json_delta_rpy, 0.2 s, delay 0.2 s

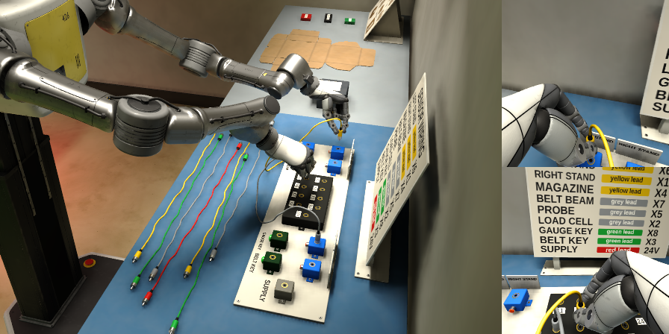R 767 73 106, 20 48 -86, 94 -34 3, 1, tips 16 38 135, 18 62 136, 7 49 68, -11 46 61. L 837 306 107, 31 -42 -85, -82 -57 -2, 1, tips 17 -38 134, 18 -62 136, 7 -49 68, -11 -47 60. Base. Camera 908 -1108 926, -20 80 -57, 97 24 1

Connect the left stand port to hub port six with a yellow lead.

{"right": {"position": {"x": -0.2, "y": 0.1, "z": -0.6}, "grip": 0.00, "middle": {"middle_x": 0.0, "middle_y": -0.5, "middle_z": 1.5}, "ring": {"ring_x": 0.0, "ring_y": -0.5, "ring_z": 1.0}}, "left": {"position": {"x": 0.3, "y": 0.1, "z": -0.4}, "grip": 0.00}}
